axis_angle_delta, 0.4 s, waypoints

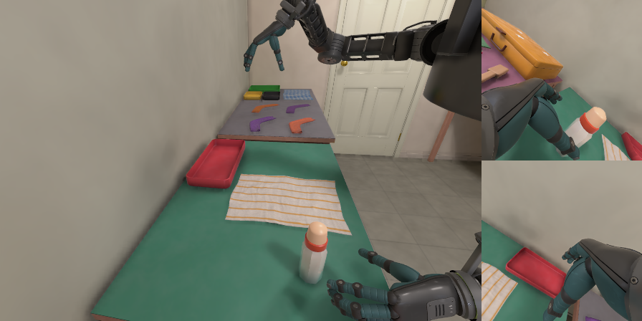R 586 -109 398, 0 0 -100, 100 0 0, 96, tips 15 -12 123, 21 106 124, 4 106 125, -13 107 122. L 370 416 108, 72 -60 -34, -64 -76 -1, 95, tips 15 8 124, 21 -101 126, 4 -102 125, -12 -102 122. Camera 508 703 487, 18 -86 -48, -98 -19 -4

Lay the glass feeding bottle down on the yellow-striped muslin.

right position: 0.0 0.0 0.0
left position: 1.5 -1.6 -1.4; rotation: 0.20 0.66 -0.72 0.1; gripper: 8.4; thumb: 0.0 -0.5 0.0; index: 0.0 0.6 0.0; middle: 0.0 0.5 0.0; ring: 0.0 0.5 0.0
